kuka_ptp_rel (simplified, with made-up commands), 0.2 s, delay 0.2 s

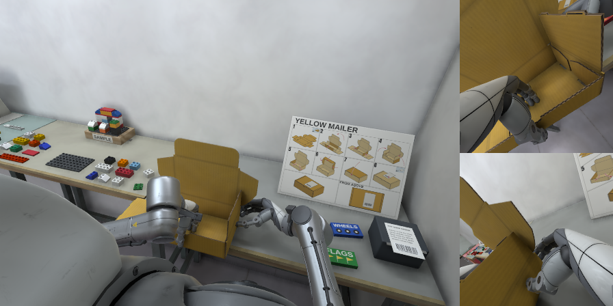R joints 17 29 -11 97 87 -57 22, 613 -145 855, -22 90 -38, 98 22 -3, 49, tips 14 20 134, 25 85 135, 6 84 135, -11 85 131. L joints 31 15 -58 113 6 -102 68, 518 -8 823, -11 0 -99, -99 1 11, 58, tips 12 -13 134, 24 -86 136, 7 -88 136, -11 -89 131. Torso joints 732. Base. Camera 4 -243 1437, 84 20 -50, 26 -96 6

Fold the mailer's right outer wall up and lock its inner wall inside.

R: PTP_REL {A1 -1.22, A2 -0.40, A3 -0.16, A4 2.00, A5 -3.10, A6 1.67, A7 2.74}
R: GRIP(48.9)
R: SET_thumb({thumb_x 0.0, thumb_y -1.3, thumb_z -0.1})
L: PTP_REL {A1 -0.04, A2 0.04, A3 0.01, A4 0.07, A5 -0.01, A6 0.01, A7 0.00}
L: GRIP(70.9)
L: SET_index({index_x 0.9, index_y -2.1, index_z -1.3})
